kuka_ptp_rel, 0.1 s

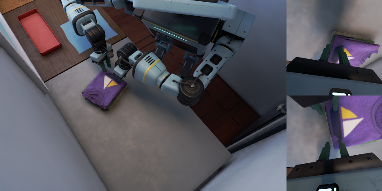R joints 98 74 -69 142 -97 79 -19, 366 -249 860, 13 23 -96, 99 -9 11, 28. L joints 119 -6 -90 97 80 -83 8, 379 -149 860, 9 -15 -98, 99 -10 11, 28. Torso joints 347. Base. Camera 833 185 1827, -39 -18 -90, -47 88 2

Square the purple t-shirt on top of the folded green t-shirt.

R: PTP_REL {A1 -0.72, A2 0.06, A3 -0.38, A4 0.03, A5 -0.94, A6 -0.55, A7 -0.02}
L: PTP_REL {A1 -0.44, A2 0.05, A3 -0.45, A4 0.20, A5 -0.52, A6 0.31, A7 0.22}
